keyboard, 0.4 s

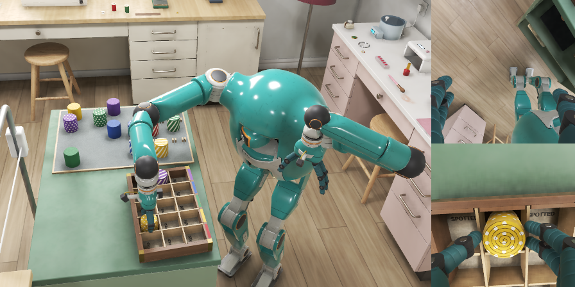R -151 1175 1038, 0 100 1, -25 -1 97, 55, tips 0 -36 145, 12 36 146, -12 36 147. L 328 995 1076, 0 100 1, -83 -1 55, 126, tips 0 75 145, 12 -74 147, -12 -74 147. Base. Camera 1242, 4 63 78, 100 -6 0

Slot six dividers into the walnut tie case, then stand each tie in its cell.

R> a2 r30 w2
